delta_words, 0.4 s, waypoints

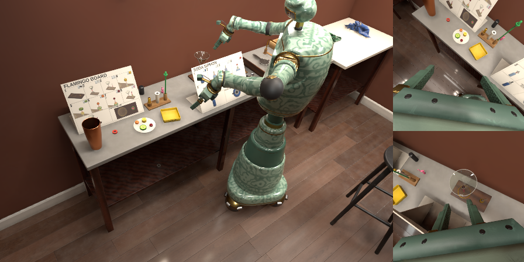R 195 996 1860, -50 86 12, 23 -1 97, 38. L 69 962 1216, -51 83 24, 42 0 91, 110. Base. Camera 1289, 4 69 72, 100 -6 0

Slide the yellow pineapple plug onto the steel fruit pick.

R left 1 near 1 tipaway 0 L left 1 down 1 near 1 tipaway 0 B535553494
